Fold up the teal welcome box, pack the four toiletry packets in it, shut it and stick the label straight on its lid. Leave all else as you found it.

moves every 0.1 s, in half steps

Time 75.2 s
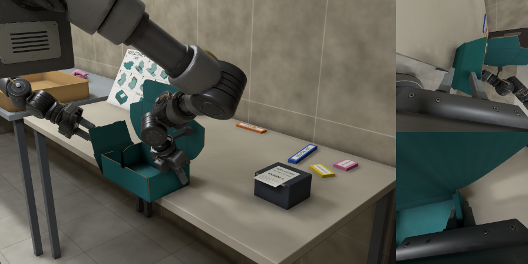C519 R489637528533588534571500429009e511550460 L419616570586548486540417461036e314544601

L577470473507500509500e556522512
L581480472509500509500e568528509
L579486475510500511500
L564496483517500518500
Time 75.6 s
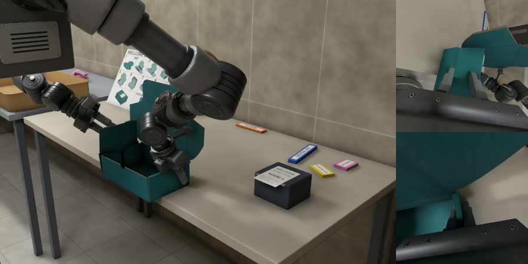C519 R489637528533588534571500429009e511550461 L434611564583554488545422456036e325549602

L550502493521500523500
L536506499526500527500
L531508504526500529500
L527510504529500530500
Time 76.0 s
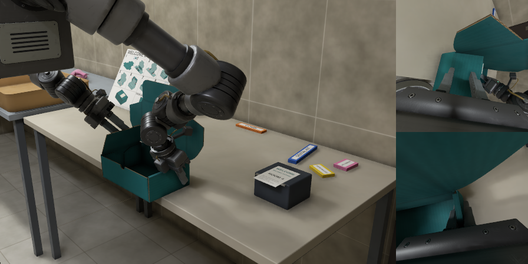C519 R489637528534588534571500429009e511550461 L442612563573568498556438445036e339552604

L525510505529500530500
L523510503529500530500
L519510505529498530500
L517510506526498529500e618498491
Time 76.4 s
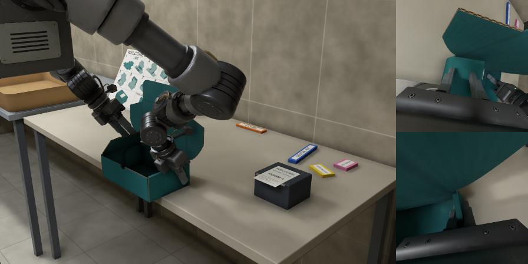C519 R489637528534588533570500429009e511550461 L446613564559580512566462435036e356552605

L517510508526498527500e628500480
L513506508519500520500e602500477
Le558502482
L501506506503498506500
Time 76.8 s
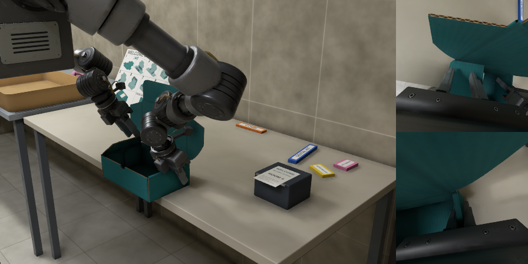C519 R489637528534588534570500429009e511550461 L448613565549584523569478431036e374552602

hold
hold
hold
L501514508510500513520e552492485
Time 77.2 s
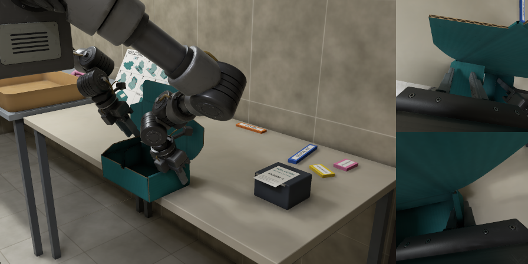C519 R489637528534588533570500429009e511551461 L448613565548584523570479431036e375552601

L502522514519502523500e612466476
L506532517524502525500e621458473
L506546517519500520500e583470476
L503562510512498512500e534496483
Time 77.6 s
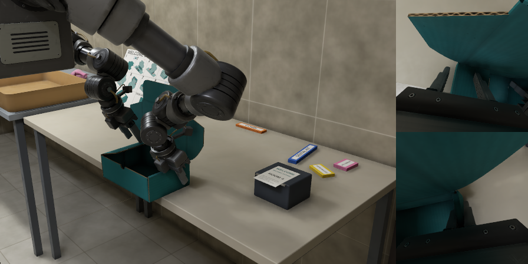C519 R489637528533588534570500429009e511550461 L449618567538586533570497429056e393546597

L501574504e496516488
L507578495e488524488
L512572488
L512550488
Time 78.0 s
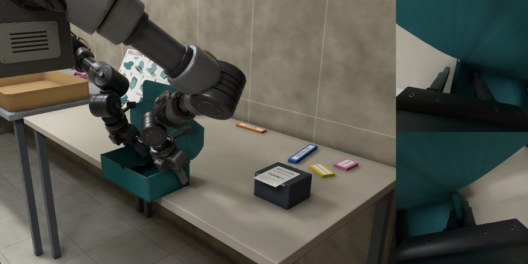C519 R489637528534588533571500429009e511550461 L451631567536586536571500429056e394549595

hold
hold
hold
hold
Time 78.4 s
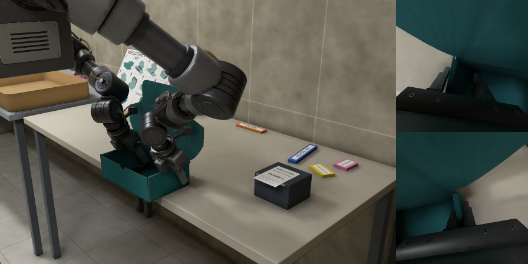C519 R489637528533588534571500430009e511550461 L451634566536586536571500429056e394549594

L498502502500500500460
L497502505500500500460
L491502509500500500460
L486502516
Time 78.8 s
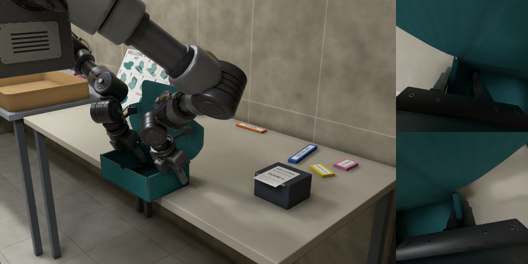C519 R489637528533588534571500430009e511550461 L451634566536586535571500429042e393549595

L486502516500500502490
L491502509500500502472
L495502507
L497502507500500500500
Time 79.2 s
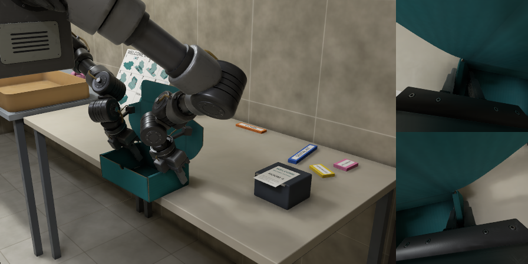C519 R489636529533588534572500430009e511550461 L449634568536587535571500429025e392548597

L495504507
hold
hold
hold
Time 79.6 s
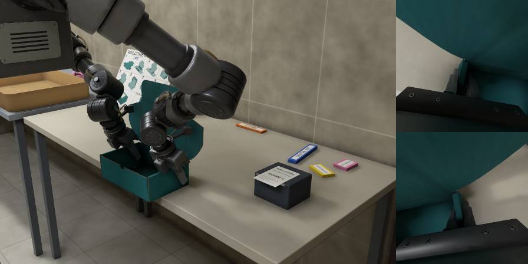C519 R489637529533588534571500430009e511550461 L448634568537587534571498429017e391547598

hold
hold
hold
L500504502
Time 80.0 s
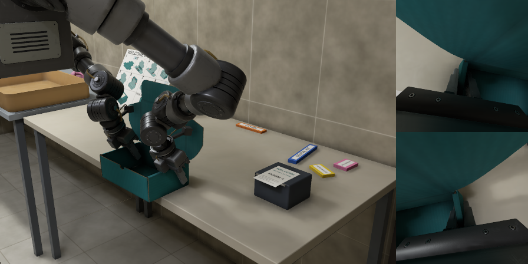C519 R489637529533588534571500430009e511550461 L448634568537587534571498429016e391547598

hold
L500502502
hold
L504502497
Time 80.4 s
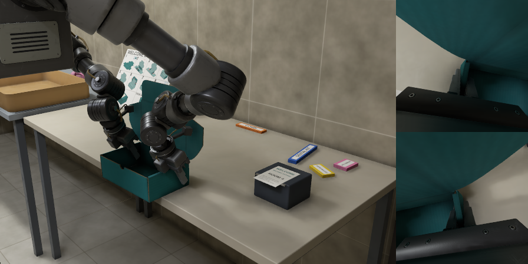C519 R489637528533588534571500430009e511550461 L448634569535586536571500429009e391548597

hold
hold
L504506497500500500505
L504512497
L504518497
